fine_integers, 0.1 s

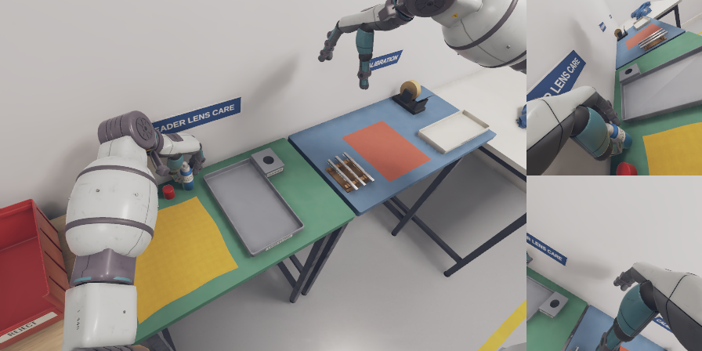R 651 -241 1204, 0 0 -100, 100 0 0, 119, tips 21 -14 152, 34 130 154, 9 130 155. L 745 175 930, 7 0 -100, -33 94 -2, 25, tips 22 -35 153, 33 -79 154, 9 -82 154. Base. Camera 190 332 1586, 51 -40 -76, -53 -84 8
65062,-24054,120420,-22201,-22201,-29,11900,2130,-1367,15188,3393,13024,15353,882,13021,15453,74494,17501,93008,-5236,30298,-205,2523,2184,-3482,15326,3337,-7938,15435,894,-8152,15413,0,0,0

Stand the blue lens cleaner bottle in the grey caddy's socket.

65063,-24057,120419,-22201,-22200,-31,11900,2125,-1353,15192,3399,13025,15373,830,13022,15453,74399,17469,93408,-5236,30299,-204,1023,2271,-4563,15098,3240,-7359,15229,885,-7465,15211,3,-4,-1
